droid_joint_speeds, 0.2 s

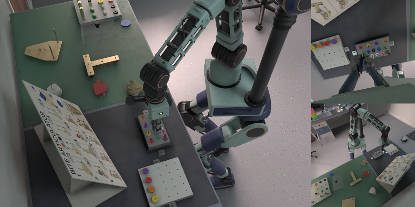R joints -45 12 2 104 0 64 30, 327 319 106, -1 1 -100, 30 -95 -1, 5. Torso joints 238. Base. Camera 325 976 1138, 0 -60 -80, -100 1 -1

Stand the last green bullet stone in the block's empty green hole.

[0.01, 0.03, 0.00, 0.05, 0.00, -0.08, -0.01, 1.00, 0.000, 0.000, 0.000, 0.00]
